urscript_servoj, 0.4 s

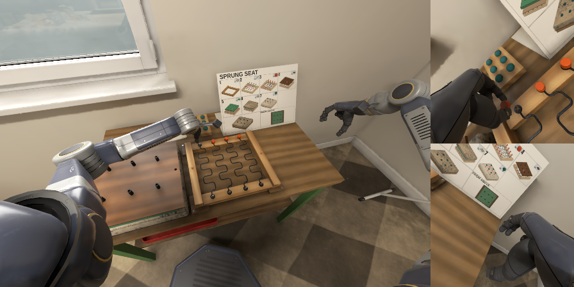R joints 48 80 -68 53 84 -68 -26, 654 -354 171, 0 0 -100, 90 43 0, 72, tips 15 3 125, 23 90 126, 6 91 126, -10 40 66, -21 39 60. L joints 43 66 -88 92 33 -76 66, 571 191 66, 0 0 -100, -97 -25 0, 5, tips 15 -33 124, 16 -60 125, 7 -45 64, -10 -42 57, -22 -42 52. Torso joints 513. Base. Head 11 50. Camera 110 14 610, 63 13 -77, 19 -98 0
servoj([0.8364, 1.3952, -1.1782, 0.9329, 1.4580, -1.1814, -0.4514]) # right
rq_move(63) # right
set_thumb([0.015, 0.003, 0.125]) # right
set_index([0.023, 0.090, 0.126]) # right
set_middle([0.006, 0.091, 0.126]) # right
set_ring([-0.010, 0.040, 0.066]) # right
set_little([-0.021, 0.039, 0.060]) # right
servoj([0.7515, 1.1568, -1.5339, 1.6040, 0.5709, -1.3236, 1.1434]) # left
rq_move(242) # left
set_thumb([0.015, -0.033, 0.124]) # left
set_index([0.016, -0.060, 0.125]) # left
set_middle([0.007, -0.045, 0.064]) # left
set_ring([-0.010, -0.042, 0.057]) # left
set_little([-0.022, -0.042, 0.052]) # left
set_torso([0.513])
set_base([0.000, 0.000, 0.0000])
set_head([0.1958, 0.8700])

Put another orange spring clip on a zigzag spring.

rq_move(62) # right
set_index([0.023, 0.089, 0.126]) # right
set_ring([-0.010, 0.040, 0.065]) # right
servoj([0.7280, 1.1309, -1.5505, 1.6024, 0.5393, -1.3255, 1.1741]) # left
rq_move(254) # left
set_thumb([0.016, -0.038, 0.123]) # left
set_index([0.016, -0.055, 0.124]) # left
set_middle([0.007, -0.044, 0.066]) # left
set_ring([-0.010, -0.042, 0.059]) # left
set_little([-0.021, -0.041, 0.053]) # left
